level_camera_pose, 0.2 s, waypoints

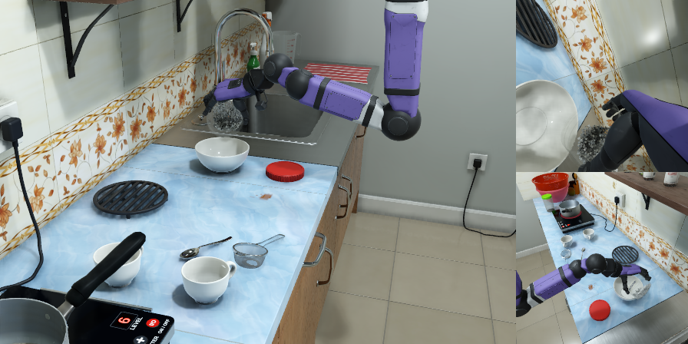R -84 505 1523, -13 86 49, -97 -21 11, 93, tips 15 -10 121, 21 101 120, 4 95 123, -12 94 120, -28 94 103. Base. Camera 645, 1 40 91, 100 -2 0
R479626631487586549403479511093t500500500i500500500m500500500r500500500l500500500 B500500500

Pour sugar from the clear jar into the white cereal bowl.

R478626629487581557401483502078t498522502i500487503m500489500r500496501
